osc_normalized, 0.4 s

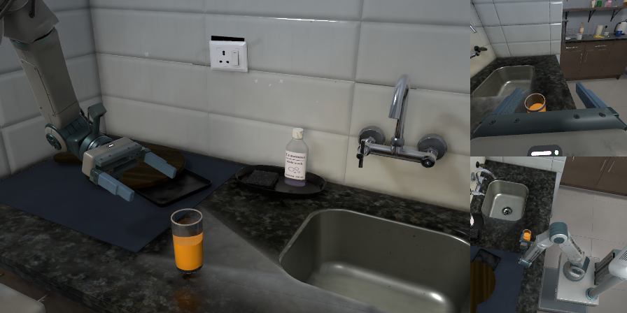R 402 -166 204, -5 -96 -27, -100 4 5, 110. Camera -164 -659 575, 80 44 -40, 48 -88 -1

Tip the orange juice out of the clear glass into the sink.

[0.214, 0.204, -0.430, 0.082, -0.064, -0.017, -1.00]
